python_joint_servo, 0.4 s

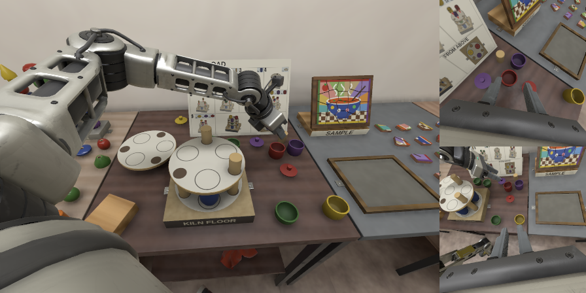R joints 112 73 -94 130 -79 59 9, 399 -166 275, 41 50 -77, 77 -64 -1, 19. L joints 97 41 -109 96 -107 42 35, 580 127 135, 53 -31 -79, -50 -87 1, 47. Torso joints 373. Base. Head 32 43. Camera 111 44 472, 63 39 -68, 53 -85 0
right.servo_j([1.963, 1.273, -1.647, 2.272, -1.385, 1.033, 0.159])
right.gripper.move(0.019)
left.servo_j([1.700, 0.716, -1.903, 1.669, -1.867, 0.725, 0.614])
left.gripper.move(0.047)
torso.move(0.373)
base.move(0.000, 0.000, 0.000)
head.move(0.555, 0.742)

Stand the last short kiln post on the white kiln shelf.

right.servo_j([1.963, 1.273, -1.647, 2.272, -1.384, 1.032, 0.158])
left.servo_j([1.526, 0.543, -1.849, 1.244, -1.763, 0.509, 0.348])
head.move(0.556, 0.739)
